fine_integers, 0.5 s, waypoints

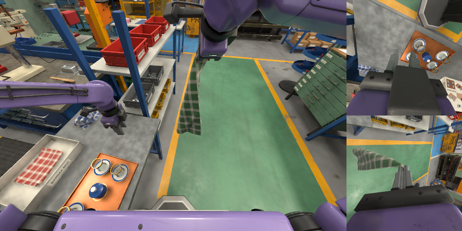R 487 -84 1396, 71 0 -71, 71 0 71, 2. L 420 237 1095, 0 0 -100, -100 1 0, 31. Base. Head 0 50. Camera 126 -1 1541, 64 0 -77, 0 -100 0
48732,-8409,139566,17623,17560,7278,204,42020,23670,109482,-22122,22271,-11,3143,0,0,0,23,8722

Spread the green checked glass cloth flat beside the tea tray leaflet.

48924,-8085,139547,17631,17563,7250,530,42044,23901,109360,-22114,22307,-42,3143,-2476,41,-222,27,8721
